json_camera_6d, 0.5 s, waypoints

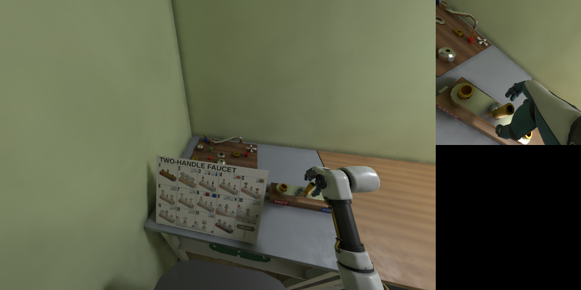R 400 175 621, 1 75 66, 17 -65 74, 62, tips 15 8 125, 24 85 126, 7 85 125, -10 41 65, -21 39 60. Base. Head 8 41. Camera 662, 0 -76 -66
{"arm": {"position": [0.400, 0.175, 0.621], "rotation": [-0.985, -0.110, 0.136, 0.174, -0.649, 0.740], "gripper": 0.062, "thumb": [0.015, 0.008, 0.125], "index": [0.024, 0.085, 0.126], "middle": [0.007, 0.085, 0.125], "ring": [-0.010, 0.041, 0.065], "little": [-0.021, 0.039, 0.060]}, "base": [0.000, 0.000, 0.000], "head": [0.140, 0.707]}

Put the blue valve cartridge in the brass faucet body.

{"arm": {"position": [0.399, 0.160, 0.609], "rotation": [-0.985, -0.110, 0.135, 0.174, -0.648, 0.741], "gripper": 0.063, "thumb": [0.015, 0.008, 0.125], "index": [0.024, 0.085, 0.126], "middle": [0.007, 0.085, 0.125], "ring": [-0.010, 0.041, 0.065], "little": [-0.021, 0.039, 0.060]}, "base": [0.000, 0.000, 0.000], "head": [0.140, 0.707]}
